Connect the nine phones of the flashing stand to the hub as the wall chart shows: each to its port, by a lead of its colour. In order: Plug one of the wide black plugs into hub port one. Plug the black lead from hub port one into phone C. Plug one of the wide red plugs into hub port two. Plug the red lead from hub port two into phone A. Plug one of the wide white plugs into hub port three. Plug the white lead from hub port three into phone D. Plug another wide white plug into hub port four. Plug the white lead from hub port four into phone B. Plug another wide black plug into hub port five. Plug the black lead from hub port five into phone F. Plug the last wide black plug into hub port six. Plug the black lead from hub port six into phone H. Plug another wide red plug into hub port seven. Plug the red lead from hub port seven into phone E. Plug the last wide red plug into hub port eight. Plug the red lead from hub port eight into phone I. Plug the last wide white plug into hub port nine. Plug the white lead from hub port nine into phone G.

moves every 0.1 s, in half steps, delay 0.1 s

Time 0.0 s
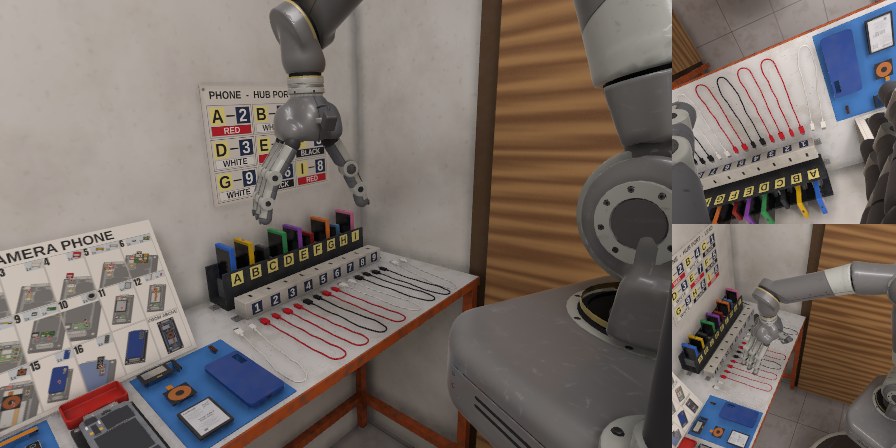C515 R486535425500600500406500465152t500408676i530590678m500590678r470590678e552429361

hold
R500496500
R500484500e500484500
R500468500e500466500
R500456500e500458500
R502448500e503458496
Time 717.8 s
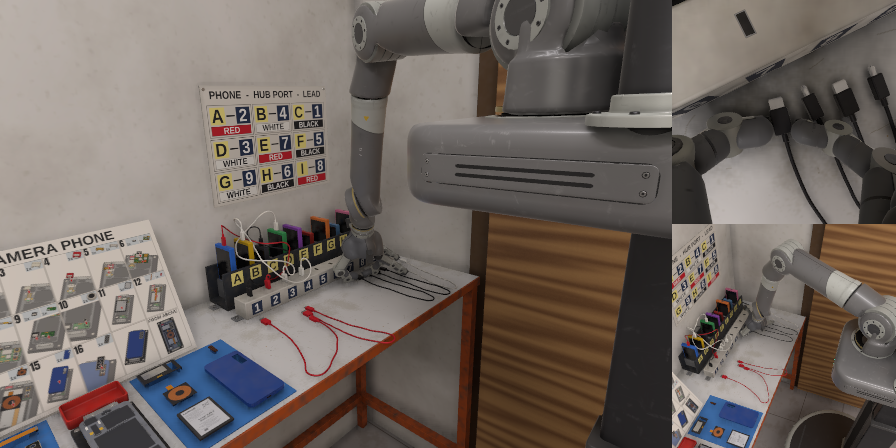C515 R512617530497591542596490527013t500479658i530625657m500515660r470625657e522463463

Rt500501499i500499501m500496498r500499501
Rt500501498i500497502m500496497r500496503
Rt500502499i500496503m500494498r500496504
Rm500496499r500495504
Rt500503499i500495504m500495498r500495504
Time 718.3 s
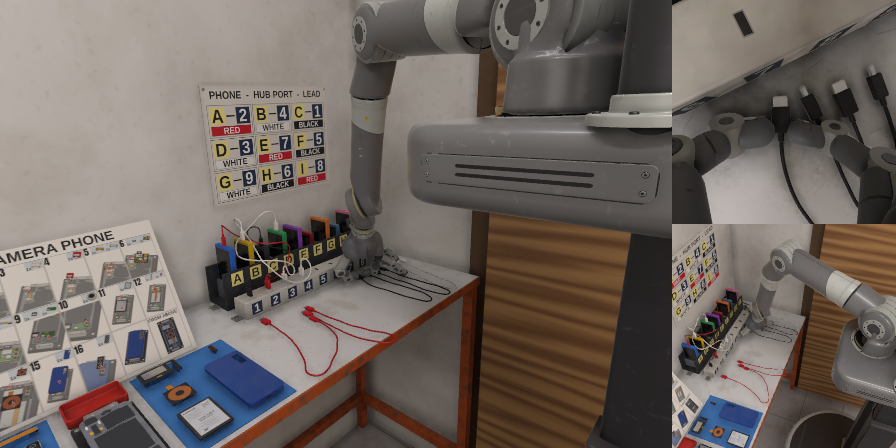C515 R512617531498591542596490527009t500480657i530621660m500513659r470622659e522464463

Rt500504499i500495504m500494498
Ri500494504m500493497r500494504
Rt500505498i500495504r500494505
Ri500508493r500507494
Ri500508494
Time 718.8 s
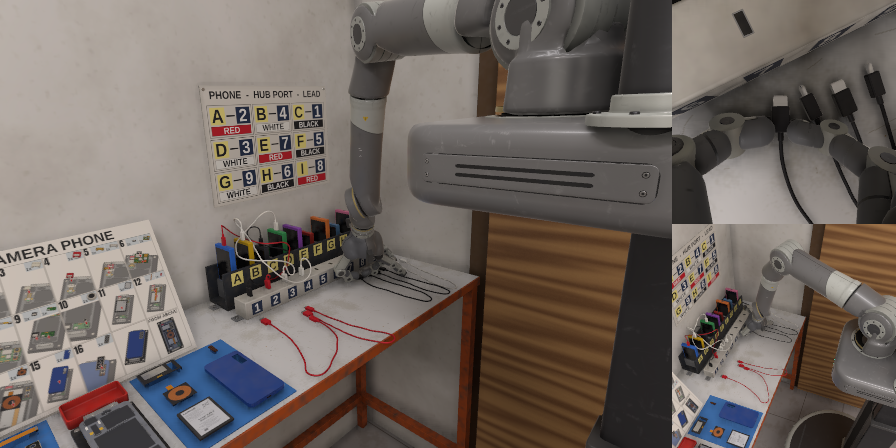C515 R512617531498591542596490527009t500480658i530615665m500513660r470619662e521464462

Ri500509493
Ri500505496
Ri500503497
hold
hold
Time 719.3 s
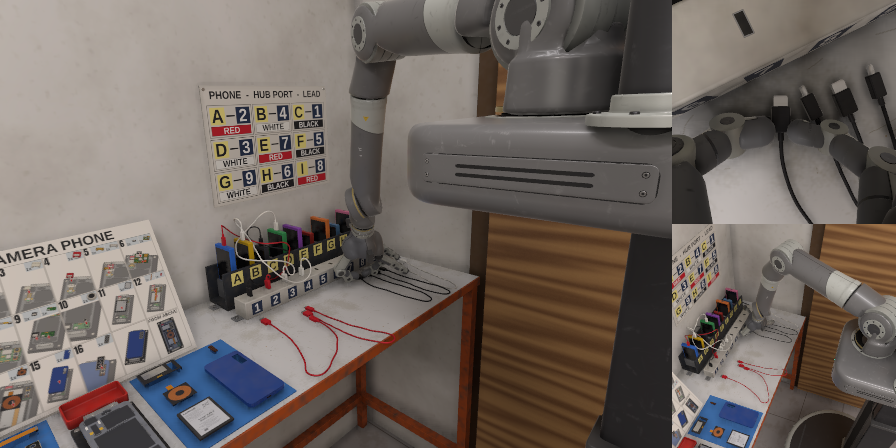C515 R512617531498591542596490527009t500481658i530625656m500513660r470626656e522463462

hold
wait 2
R499496497
R499488497
R500476500
R500470500
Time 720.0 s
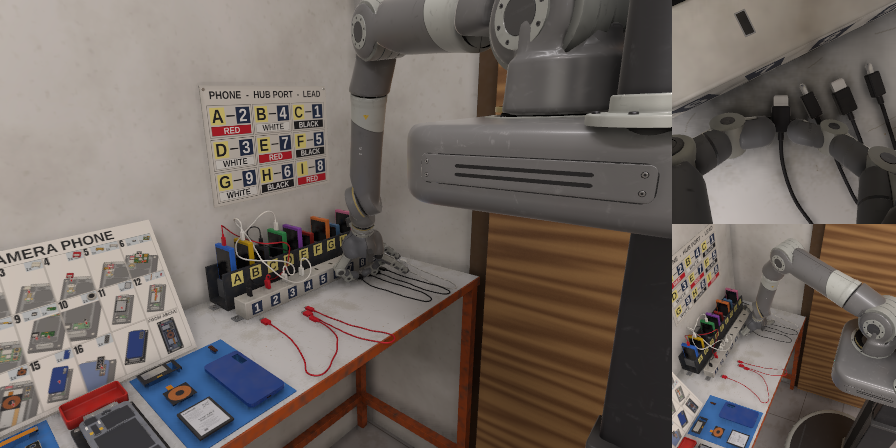C515 R512615530498591542596490527009t500481658i530626655m500513660r470626656e522462462

R500464500
R500464500
R500476500
hold
hold
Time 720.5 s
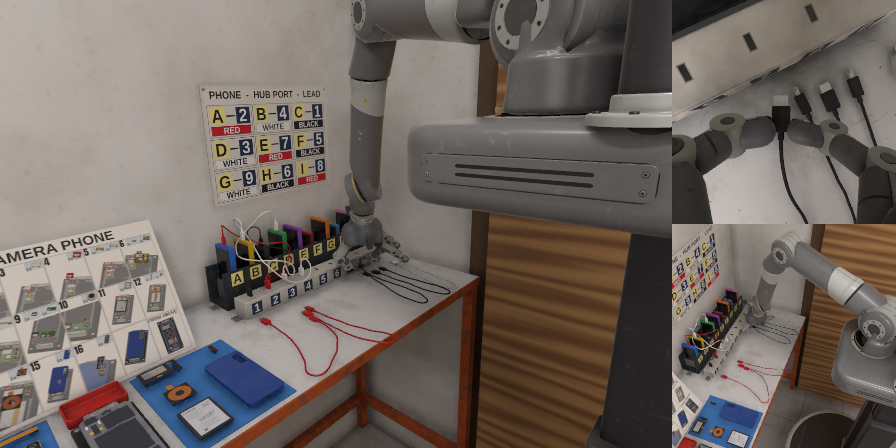C515 R512607530498591542596490527009t500481658i530626655m500513660r470626656e522454461

hold
R500486496
R502468489
R501450482
R499440478
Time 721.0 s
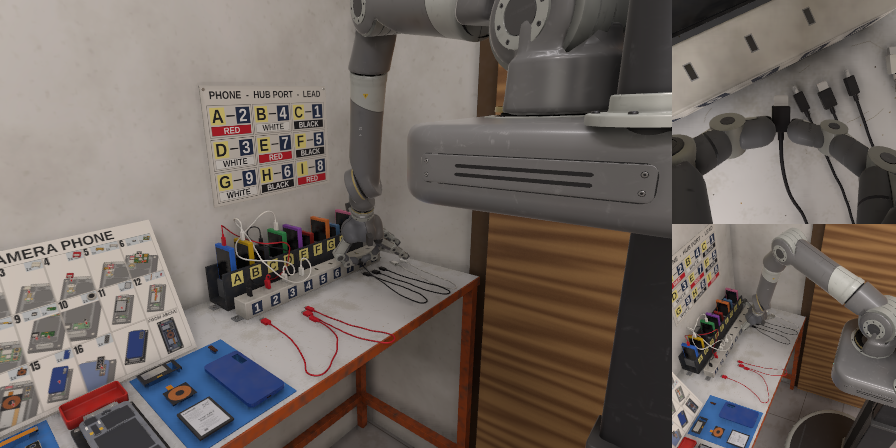C515 R512604529498591542596490527009t500481658i530626655m500513660r470626656e522451460

R497448482
R498464487
R501484494
hold
hold
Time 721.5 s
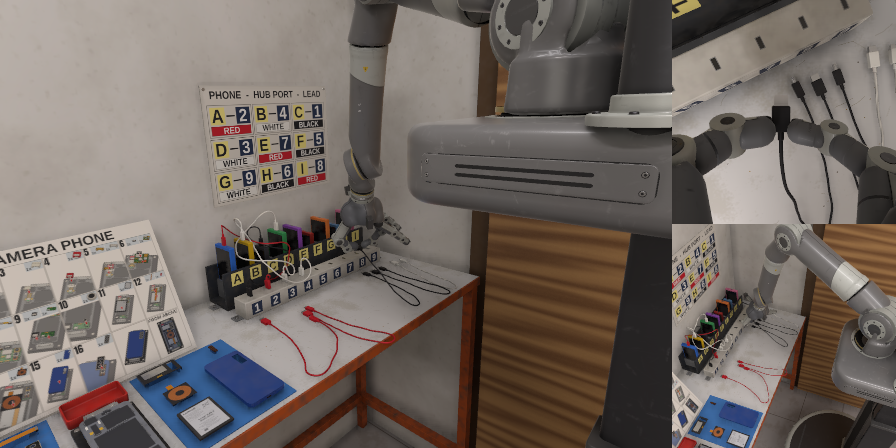C515 R512592525498591542596490527009t500481658i530626655m500513660r470626656e522439456

R500500500
hold
hold
R501498498500498500500
R499498497500496500500
R501498498498494499500
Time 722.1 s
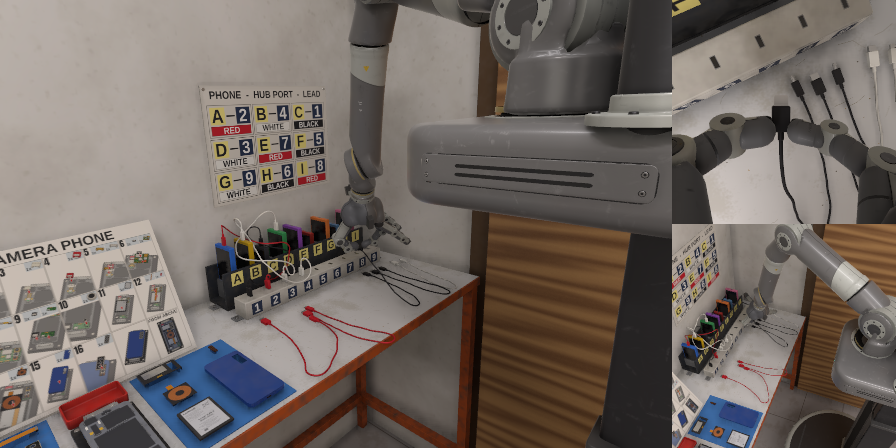C515 R512592525497591542596490528009t500481658i530626655m500513660r470626656e522439456

R502498497498492499500
R500496496497490501500
R500496493497486501500
R501494494497484501500
R502492492497482501500
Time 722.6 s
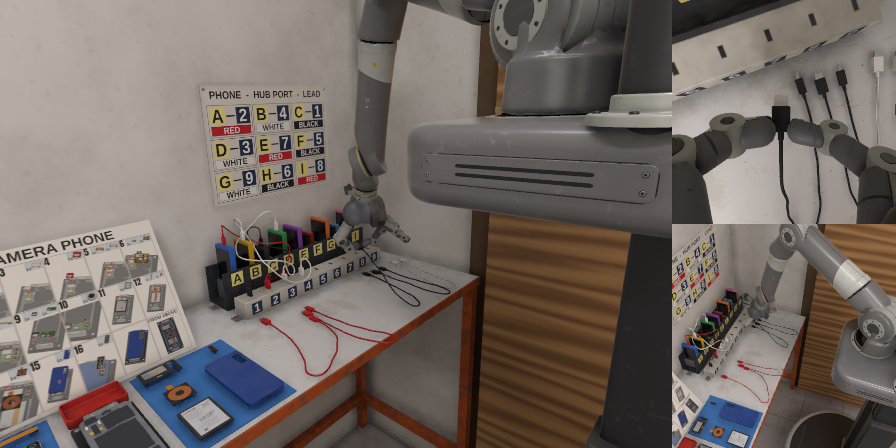C515 R512591523494592539592490538009t500481658i530626655m500513660r470626656e527438457

R502492489497478501500
R503492488496474500500
R504490486494472499500
R502488485494468499500
R505488484495464497500
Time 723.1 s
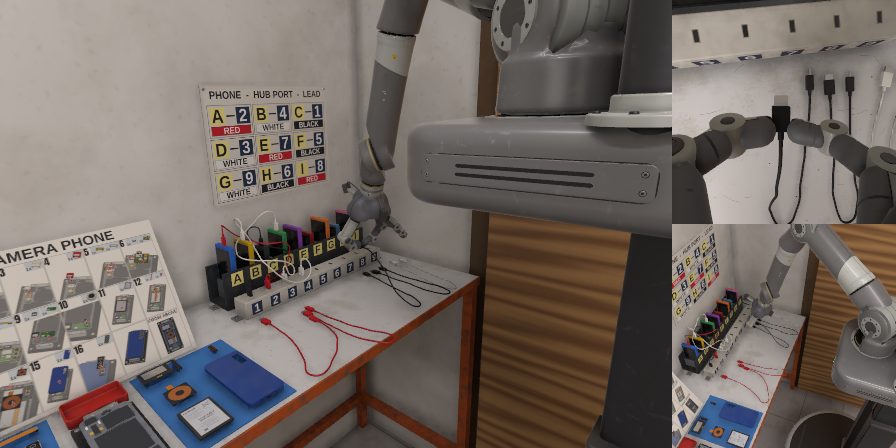C515 R513589520486593533580491559009t500481658i530626655m500513660r470626656e538435459

R506488483495462497500
R504488481494462499500
R505486480495460497500e535490500
R506484478493456496500e521488496
R504482477493452496500e519488495
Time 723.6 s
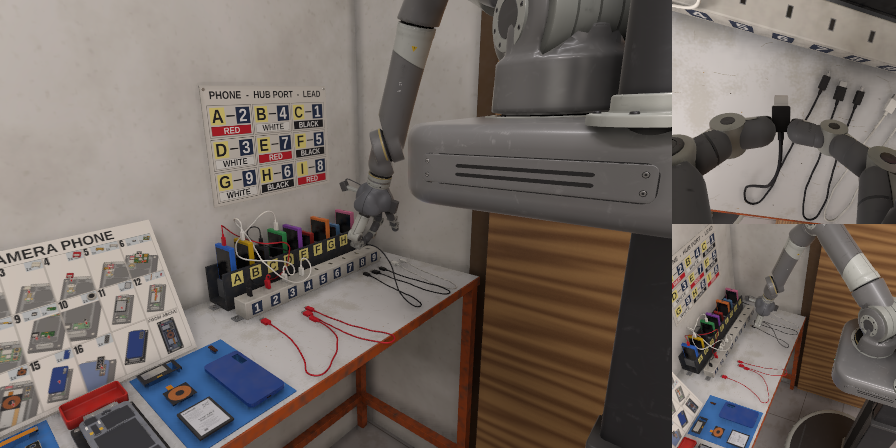C515 R514585514479595522553492585009t500481658i530626655m500513660r470626656e549431460

R506484478496450495500e513486494
R510484476495448492500
R508482475495448492500
R508482475498446492500e493486491
R510484471498444492500e481484489
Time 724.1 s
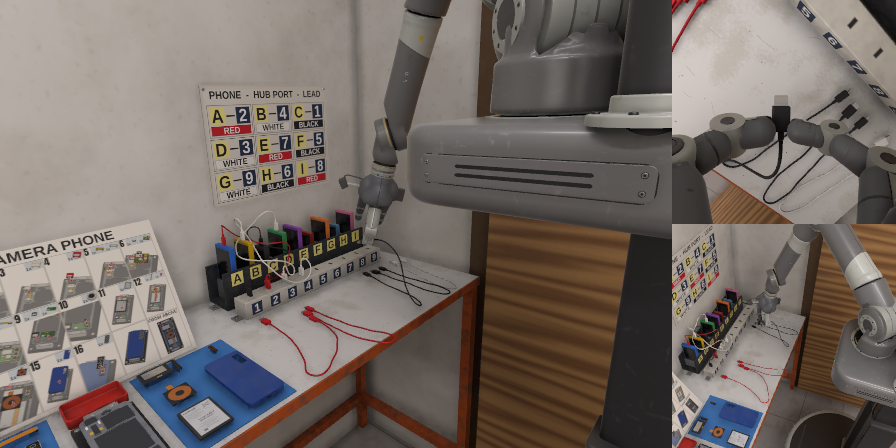C515 R516580507477597507505493600009t500481658i530626655m500513660r470626656e552428458

R509482470498444492500e479484488
R510482471499444490500e476482486
R512482472500442488500e474482485
R510482471502442489500e474480482
R511482469502442492500e473478479
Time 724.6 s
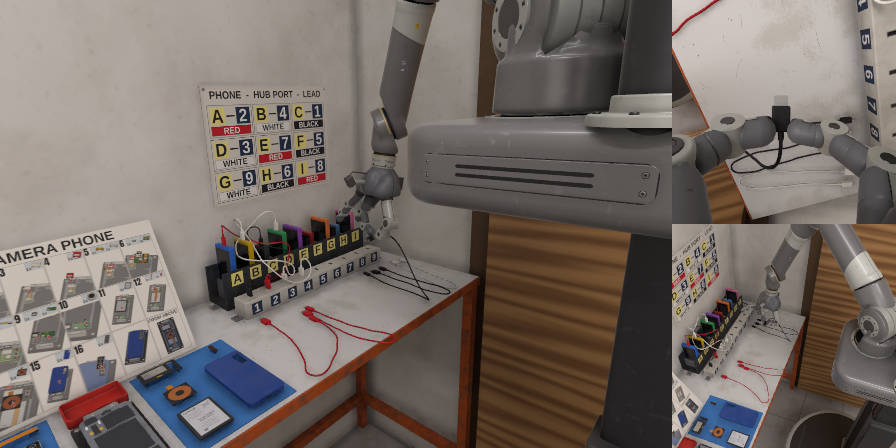C515 R519575499485599497450495586009t500481658i530626655m500513660r470626656e547422454

R511480469502444492500e474476477
R514482469503444490500e477476477
R513482471505444491500e479476476
R513482471506446494500e482474475
R514482473506448494500e485474475
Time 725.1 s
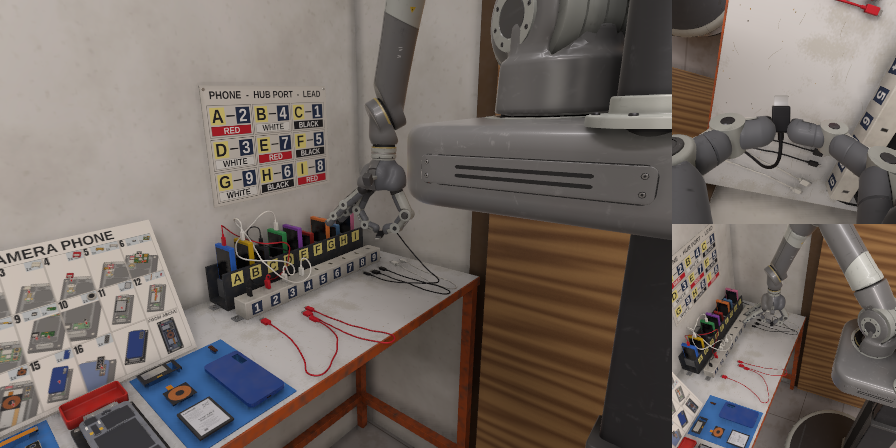C515 R523570490494600496412497547009t500481658i530626655m500513660r470626656e542416448

R514484473506452494500e488476477
R511486474505454496500e495478478
R510486476505458499500e499480478
R512488477505462499500
R511488481504466498500
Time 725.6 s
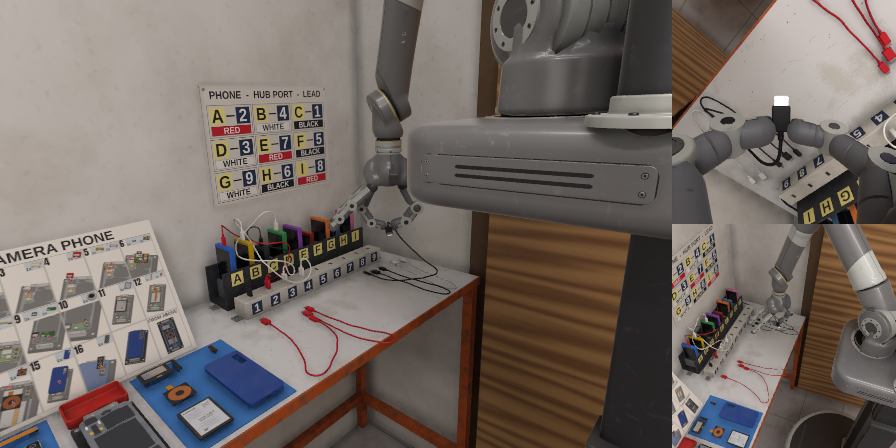C515 R526566483498600501400498503008t500481658i530626655m500513660r470626656e540409442

R509490485504470498500
R508492486504474498500
R507494488503480499500e501490491
R506494490502484501500e501492491
R504496493502488501500e501494494
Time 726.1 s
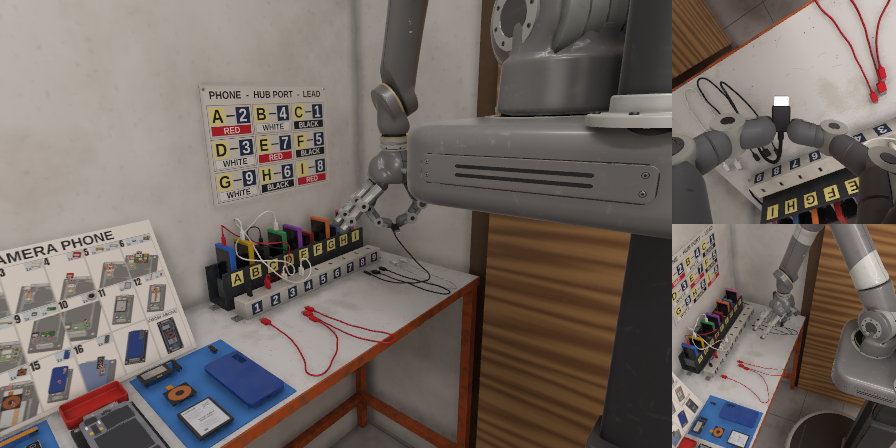C515 R529564479499600504403500477008t500481658i530626655m500513660r470626656e542405438

R501498494503492499500e502496497
hold
hold
hold
hold
